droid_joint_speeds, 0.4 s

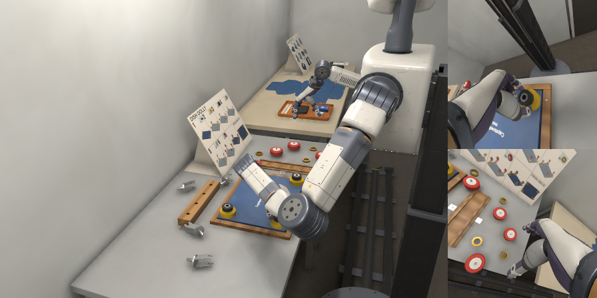R joints -5 55 11 115 54 -87 14, 428 -425 186, -25 0 -97, 97 2 -25, 96, tips 15 -12 123, 21 106 124, 4 106 125, -13 107 122, -28 104 102. L joints 20 44 -43 106 82 -95 -98, 325 194 57, 0 -1 -100, 78 63 -1, 25, tips 15 -19 124, 15 -74 125, 6 -44 74, -10 -40 66, -22 -39 59. Torso joints 802. Base. Camera -50 1221 847, 44 -78 -44, -88 -47 -4

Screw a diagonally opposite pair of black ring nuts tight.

[0.00, 0.00, 0.00, 0.00, 0.00, 0.00, 0.00, 0.00, 0.000, 0.000, 0.000, 0.000, 0.000, 0.000, 0.000, 0.000, 0.000, 0.000, 0.000, 0.000, 0.000, 0.000, 0.000, 0.14, -0.18, -0.10, -0.11, -0.05, -0.11, -0.03, 0.74, 0.000, 0.000, 0.000, 0.000, 0.000, 0.000, 0.000, 0.000, 0.000, 0.000, 0.000, 0.000, 0.000, 0.000, 0.000, 0.000, 0.000, 0.000, 0.148]
